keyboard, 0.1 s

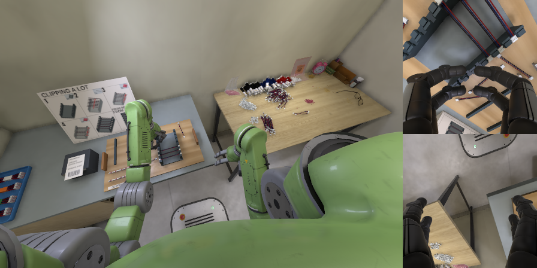R 148 602 229, 0 100 10, -100 0 3, 126, tips 18 -79 144, 18 78 144, -18 78 144, -18 -78 144. L -241 643 348, 0 100 -1, -46 -1 -89, 11, tips 18 13 131, 18 -13 131, -18 -13 131, -18 14 131. Base. Camera 714, 0 85 53, 100 0 0

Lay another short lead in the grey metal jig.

L> a7 w3 e4
